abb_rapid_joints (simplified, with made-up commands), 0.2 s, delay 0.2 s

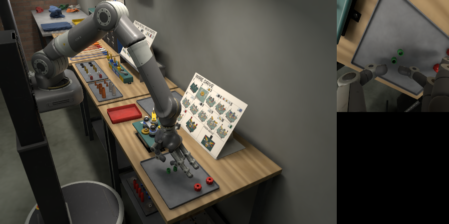R joints 44 51 -10 98 5 38 -14, 412 -447 63, 1 0 -100, 51 -86 1, 24, tips 0 -25 158, 30 122 160, 0 22 160, -30 125 157. Torso joints 867. Base. Camera -6 -1231 863, 40 75 -52, 89 -47 1
MoveAbsJ [43.9,50.6,-10.4,97.6,5.4,38.0,-13.6], v10, fine, tool0;
g_MoveTo 23.8;
Set_thumb [0.0,-24.9,158.5];
Set_index [30.3,121.9,159.5];
Set_middle [0.0,22.3,160.4];
Set_ring [-30.3,124.8,156.9];
Set_torso [866.9];
Set_base [0.0,0.0,0.0];

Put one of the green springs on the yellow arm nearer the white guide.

MoveAbsJ [44.5,51.6,-9.8,96.5,4.9,37.4,-15.3], v30, fine, tool0;
Set_thumb [0.0,-25.6,158.6];
Set_index [30.3,125.1,156.4];
Set_middle [0.0,22.6,160.3];
Set_ring [-30.3,124.4,157.3];
Set_base [0.0,-0.1,0.0];
